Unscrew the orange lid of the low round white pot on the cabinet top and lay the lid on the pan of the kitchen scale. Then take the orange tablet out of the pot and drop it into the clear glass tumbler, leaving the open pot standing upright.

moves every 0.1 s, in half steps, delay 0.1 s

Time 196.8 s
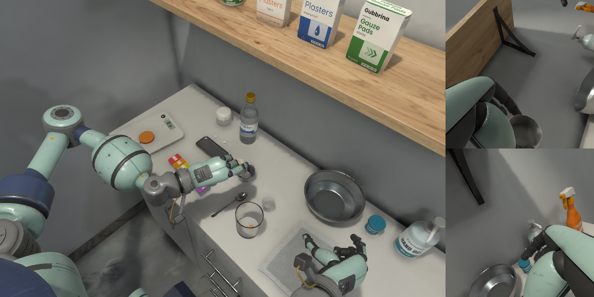C551 R553647306501557582600500499057t515497624i515596625m506543574r490540566e540683215 L504658364556560558430571494027t517480624i517421625m506455563r490457556e388637377

R498498499 L473492569444464458500e483524495
L471494571444464458500e483522495
L467500576443462460500e487520494
L458506594444460463500e479514494
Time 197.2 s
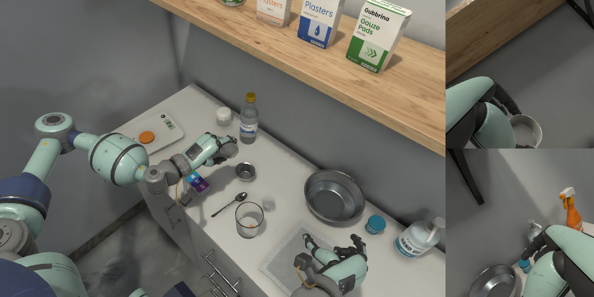C551 R553647306501557582600500499057t515497624i515596625m506543574r490540566e540683215 L497658381561565546464574443027t517480624i517421625m506455563r490457556e381641376

L446516611444458465500e469508493
L438524619445458467500e467504492
L436528619445458467500e469504493
L434530618447458468500e479502494
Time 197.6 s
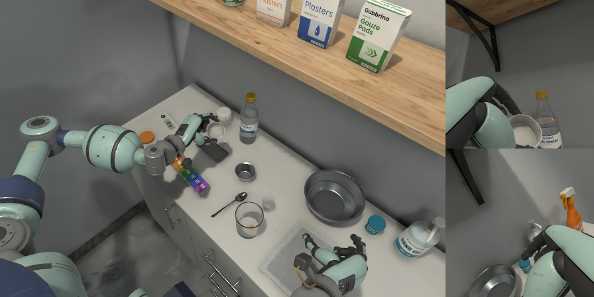C551 R553647306501557582600500499057t515497624i515596625m506543574r490540566e540683215 L487662403564567539497552415027t517480624i517421625m506455563r490457556e371641373

L436530617446458470500e488500497
L440534620445456469500e502502501
L446538620446458470500e515506505
L460546620461464476500
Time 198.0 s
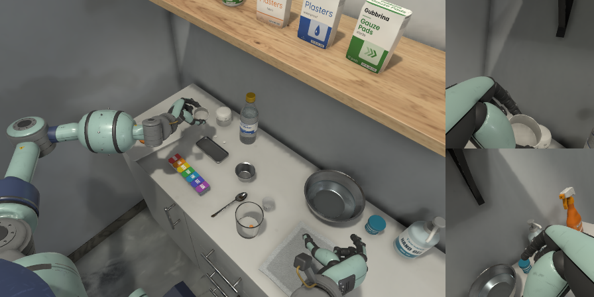C551 R553647306501557582600500499057t515497624i515596625m506543574r490540566e540683215 L474671432569565532536507407027t517480624i517421625m506455563r490457556e367640372

L476554618477472485500
L494562613491480495500
L507568611498484499500
L517572599501486502500
